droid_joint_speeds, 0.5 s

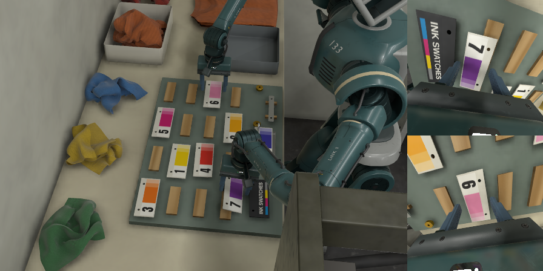R joints 93 43 -120 103 -93 63 -28, 438 -205 65, -1 0 -100, 100 -4 -1, 66. L joints 66 59 -94 122 60 -74 -26, 365 225 47, 11 0 -99, 99 -7 11, 66. Torso joints 432. Base. Camera 439 1241 1334, 1 -69 -72, -100 -4 2

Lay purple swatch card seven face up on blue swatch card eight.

[0.00, 0.00, 0.00, 0.00, 0.00, 0.00, 0.00, 0.40, -0.03, -0.02, -0.01, -0.03, -0.03, 0.03, 0.00, 0.40, 0.000, 0.000, 0.000, 0.000]
